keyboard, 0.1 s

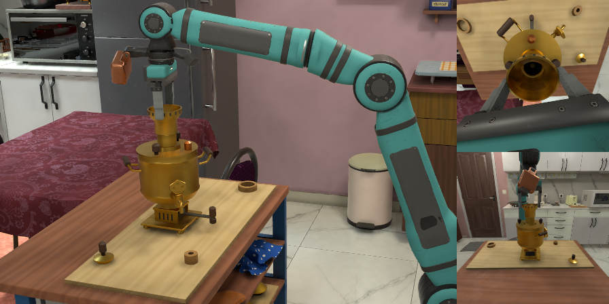R -174 396 1594, 0 100 0, -18 0 -98, 87. Camera 722, -1 31 95, 100 3 0

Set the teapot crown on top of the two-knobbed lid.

> f7 x10
